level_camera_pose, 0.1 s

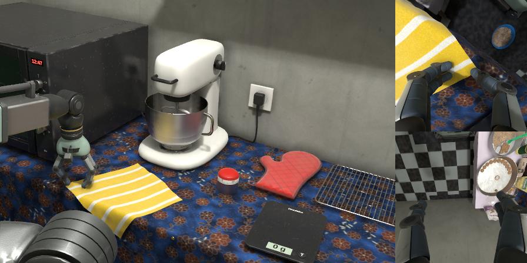R -85 491 276, 0 100 0, 47 0 88, 126, tips 0 -75 146, 12 74 147, -12 74 147. L -309 709 1129, 2 100 1, -100 2 -1, 33, tips 0 26 144, 12 -24 146, -12 -24 146. Camera 1485, 2 43 90, 100 -6 0
R479623319500600500547500588126t500500500i500500500m500500500 L423677532502600501400502499033t500500500i500500500m500500500

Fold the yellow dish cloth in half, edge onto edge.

L423678532503600501400503499016t500489497i500508498m500507498
